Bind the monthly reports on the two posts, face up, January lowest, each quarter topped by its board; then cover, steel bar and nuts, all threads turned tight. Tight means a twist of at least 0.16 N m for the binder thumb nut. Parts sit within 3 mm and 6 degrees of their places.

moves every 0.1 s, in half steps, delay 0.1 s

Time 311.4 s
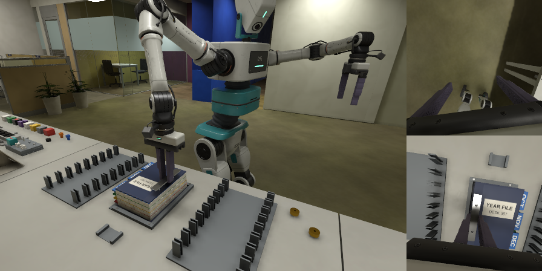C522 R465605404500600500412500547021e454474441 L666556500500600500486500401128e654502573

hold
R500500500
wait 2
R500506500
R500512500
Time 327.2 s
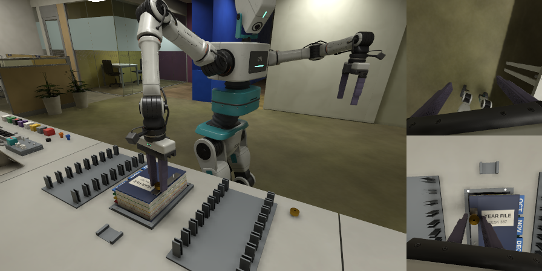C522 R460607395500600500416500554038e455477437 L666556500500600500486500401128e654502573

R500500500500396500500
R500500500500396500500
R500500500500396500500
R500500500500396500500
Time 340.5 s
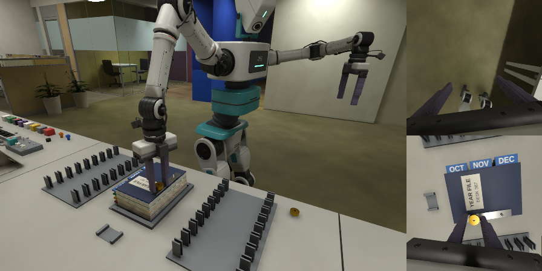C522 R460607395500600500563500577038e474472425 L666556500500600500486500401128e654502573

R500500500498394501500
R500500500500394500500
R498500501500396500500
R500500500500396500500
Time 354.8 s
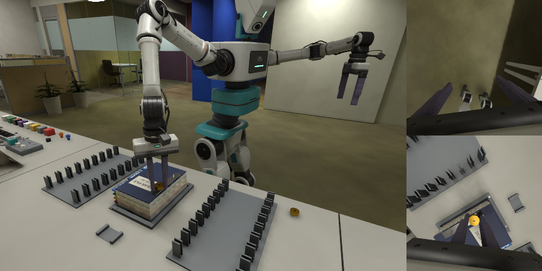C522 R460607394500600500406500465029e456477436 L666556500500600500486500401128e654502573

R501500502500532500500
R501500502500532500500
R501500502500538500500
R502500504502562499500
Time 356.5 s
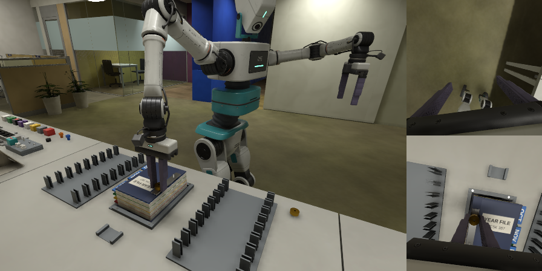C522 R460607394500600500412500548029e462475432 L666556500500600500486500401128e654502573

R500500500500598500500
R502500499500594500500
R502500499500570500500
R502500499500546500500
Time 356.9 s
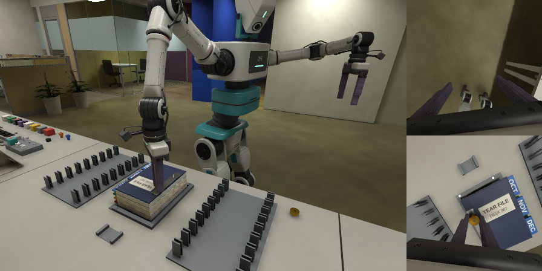C522 R460607394500600500463500593029e467473429 L666556500500600500486500401128e654502573

R502500499500534500500
R502500499500532500500
R502500499500532500500
R502500499500532500500
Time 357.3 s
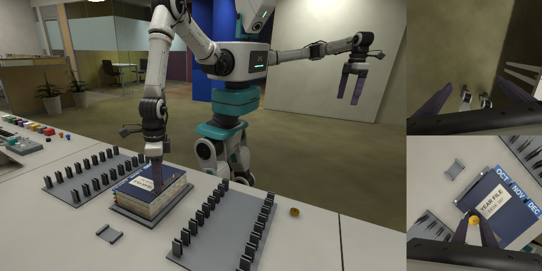C522 R460607394500600500490500599029e470473427 L666556500500600500486500401128e654502573

R502500499500532500500
R502500499500532500500
R502500499500532500500
R502500499500532500500
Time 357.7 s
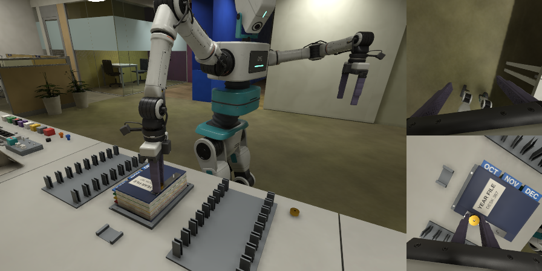C522 R460607395500600500514500599029e472473426 L666556500500600500486500401128e654502573

R502500499500532500500
R501500497500536500500
R501500497500558500500
R501500497500584500500
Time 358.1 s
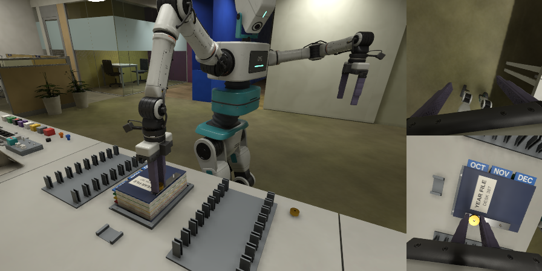C522 R460607395500600500542500591029e474473425 L666556500500600500486500401128e654502573

R501500497500596500500e525500488
R501500497500598500500
R501500497500600500500
R501500497500592500500
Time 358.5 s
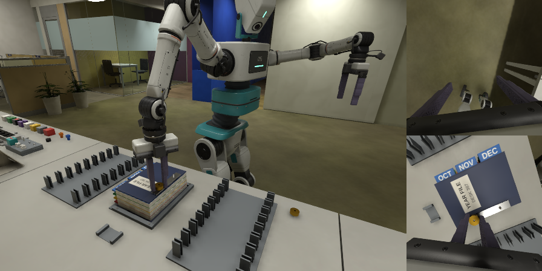C522 R460607395500600500591500541029e480473422 L666556500500600500486500401128e654502573

R500500496500556500500
R500500500500490500500
hold
hold
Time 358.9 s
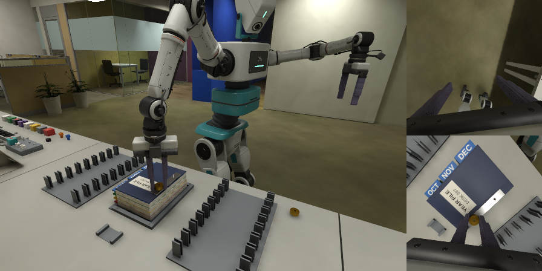C522 R460607395500600500598500519029e483473421 L666556500500600500486500401128e654502573

hold
hold
R500500500500522500500
R500500500500542500500
R500500500500532500500
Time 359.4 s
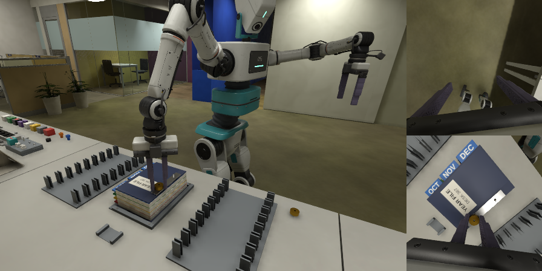C522 R460607395500600500599500513029e484473420 L666556500500600500486500401128e654502573

hold
hold
R500500500500524500500
R500500500500542500500
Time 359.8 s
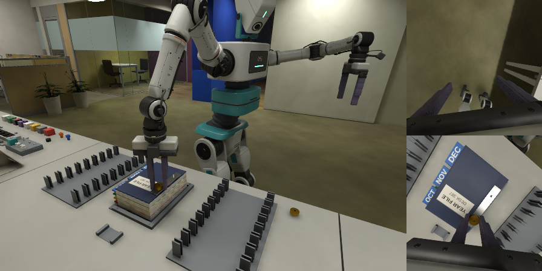C522 R460607395500600500600500499029e485473420 L666556500500600500486500401128e654502573

R500500500500532500500
hold
hold
hold
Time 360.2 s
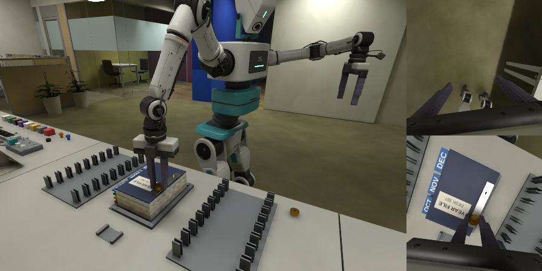C522 R460607395500600500598500478029e487474419 L666556500500600500486500401128e654502573

R500500500500522500500
R500500500500542500500
R500500500500532500500
hold
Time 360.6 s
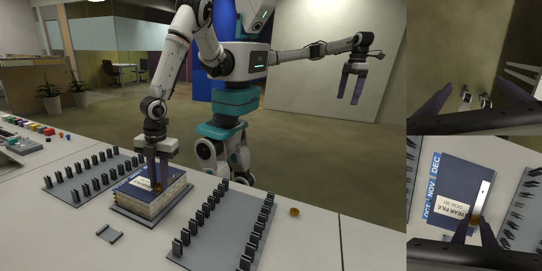C522 R460607395500600500593500464029e489474418 L666556500500600500486500401128e654502573

hold
hold
hold
hold
R498500501499500498510
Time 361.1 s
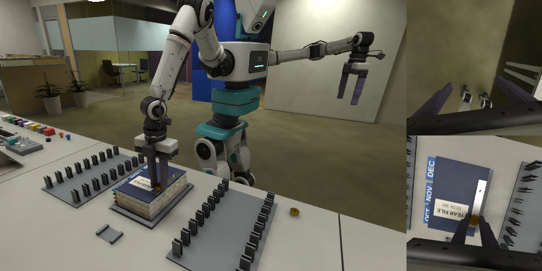C522 R460607395499600500591500459029e489474418 L666556500500600500486500401128e654502573

hold
hold
R500500500
R502500499500476500500
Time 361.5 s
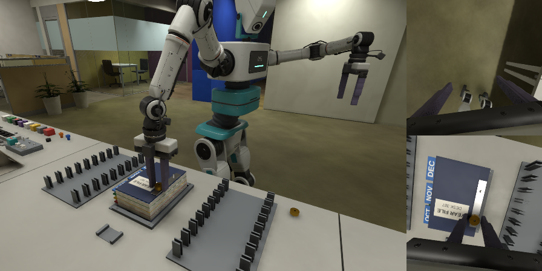C522 R460607395500600500591500459039e488474418 L666556500500600500486500401128e654502573

R502500499500432500500
R500500500500404500500
R499500498500394500500
R500500500500392500500
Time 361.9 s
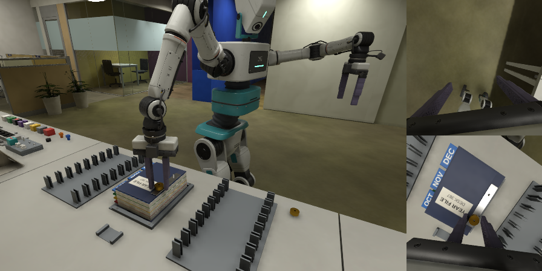C522 R460607395500600500600500501039e485473420 L666556500500600500486500401128e654502573

R500500500498392501500
R500500500498394501500
R500500500501394502500e467498518
R500500500501394502500
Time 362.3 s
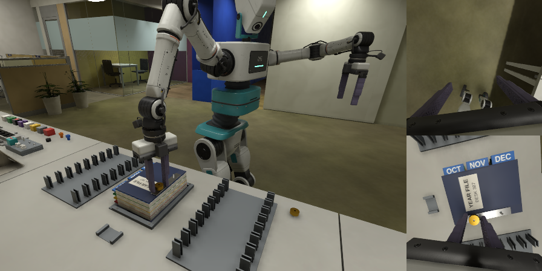C522 R460607395500600500568500573039e477472423 L666556500500600500486500401128e654502573

R500500500500394500500
R500500500500392500500
R500500500498392501500
R500500500498394501500
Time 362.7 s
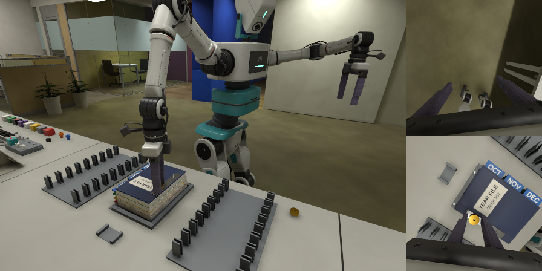C522 R460607395500600500493500600039e470473427 L666556500500600500486500401128e654502573

R500500500500394500500
R500500500500394500500
R500500500500394500500
R500500500500394500500
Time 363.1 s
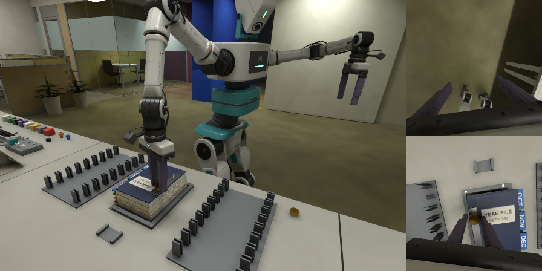C522 R460607395500600500423500564039e463474431 L666556500500600500486500401128e654502573

R500500500500392500500
R500500500498392501500
R500500500498394501500
R500500500500394500500
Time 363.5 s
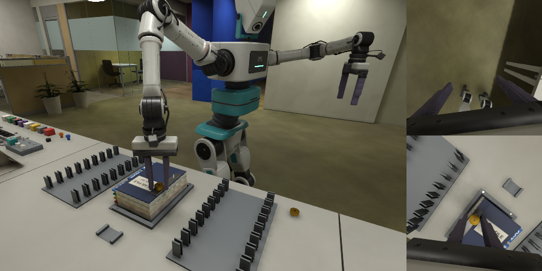C522 R460607395500600500401500488039e457477435 L666556500500600500486500401128e654502573

R500500500501392502500
R500500500500392500500
R500500500500394500500
R499500498500394500500
